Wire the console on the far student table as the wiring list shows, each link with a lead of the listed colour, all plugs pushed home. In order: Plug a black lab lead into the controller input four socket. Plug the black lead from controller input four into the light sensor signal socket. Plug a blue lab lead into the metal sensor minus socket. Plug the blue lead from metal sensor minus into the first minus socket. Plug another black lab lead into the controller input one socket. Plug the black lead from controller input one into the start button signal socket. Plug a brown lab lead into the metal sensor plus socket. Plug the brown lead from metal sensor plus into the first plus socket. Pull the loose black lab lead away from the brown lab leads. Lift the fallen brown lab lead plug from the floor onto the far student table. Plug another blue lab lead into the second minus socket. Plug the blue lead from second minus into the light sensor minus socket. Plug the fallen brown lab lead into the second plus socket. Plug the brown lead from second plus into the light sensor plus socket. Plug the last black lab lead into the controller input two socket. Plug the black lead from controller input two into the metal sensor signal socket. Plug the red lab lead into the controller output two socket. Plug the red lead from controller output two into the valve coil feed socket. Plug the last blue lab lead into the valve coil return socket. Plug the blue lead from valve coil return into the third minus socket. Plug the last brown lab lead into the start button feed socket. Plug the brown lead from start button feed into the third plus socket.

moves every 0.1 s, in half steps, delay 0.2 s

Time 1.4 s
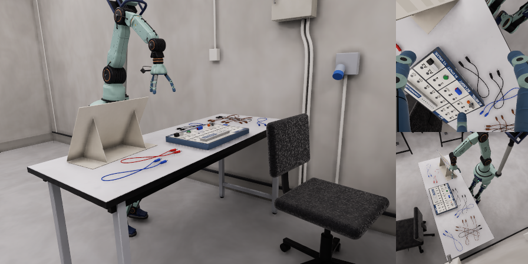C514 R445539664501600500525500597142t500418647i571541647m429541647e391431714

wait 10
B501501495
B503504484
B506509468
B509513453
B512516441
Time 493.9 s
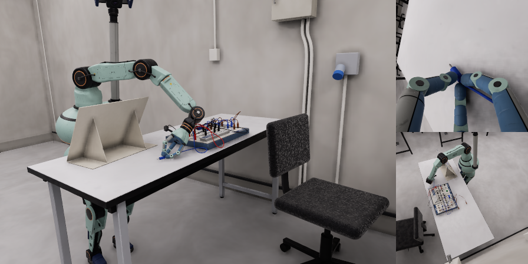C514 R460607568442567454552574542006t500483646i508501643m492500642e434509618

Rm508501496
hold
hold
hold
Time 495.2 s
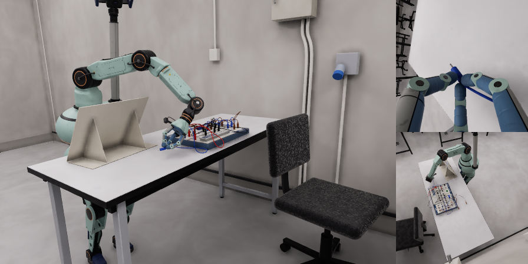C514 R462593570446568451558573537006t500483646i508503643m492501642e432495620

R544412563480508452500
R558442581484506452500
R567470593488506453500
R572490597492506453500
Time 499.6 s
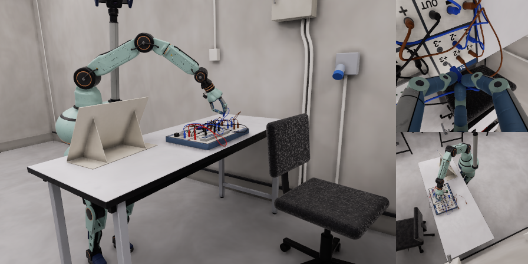C514 R537572665552584517584446510006t500483646i508503643m493501642e430475649

R498530499499480488500
R500530500496480487500
R500530500494482486500
R498532499495486488500
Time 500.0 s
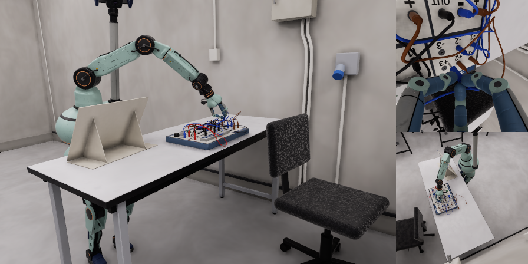C514 R537578665555579526576439523006t500483646i508503643m493501642e432478646

R498534499495492493500
R500522500497496496500
R502506501
hold
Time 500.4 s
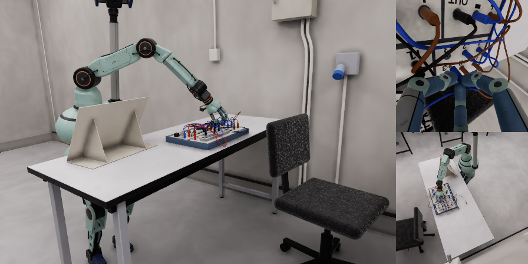C514 R537585665559576528568435533006t500483646i508503643m493501642e434482645

hold
R502502510500498509500
R503504515499498515500
R504504509496500512500
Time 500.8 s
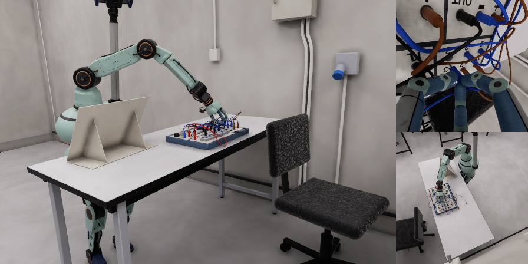C514 R537586665559575529568434533006t500483646i508503643m493501642e434483645

hold
hold
hold
hold
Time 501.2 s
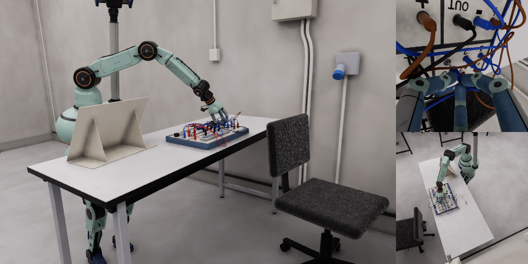C514 R538587667553580528572440535006t500483646i508503643m493501642e435485647

R499502502501500494500
R497504501500500487500
R497506501499500484500
R498508499499500484500
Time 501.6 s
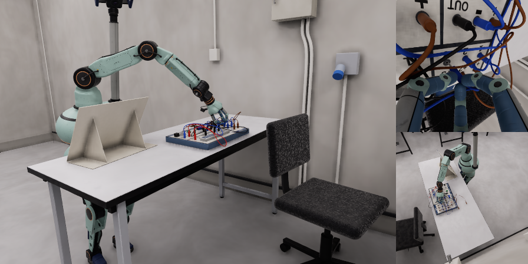C514 R538587667555578528570438535006t500483646i508503643m493501642e435485647

R498510499501500485500
R496508498500500487500
R499508497498500490500
R501506498
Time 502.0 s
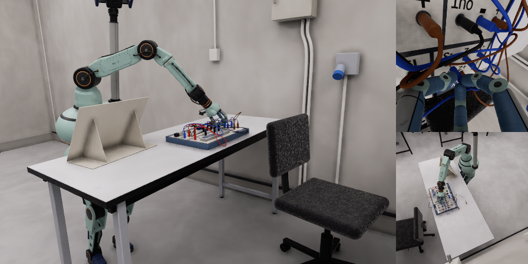C514 R537588667564571528563430535006t500483646i508503643m493501642e434484646

R500508500
R500510500
R500510500
R500510500
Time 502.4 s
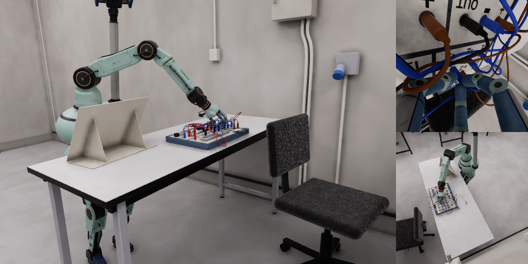C514 R537589667567569527560428535006t500483646i508504644m492502642e435484646

hold
hold
hold
R502502501
R502498501
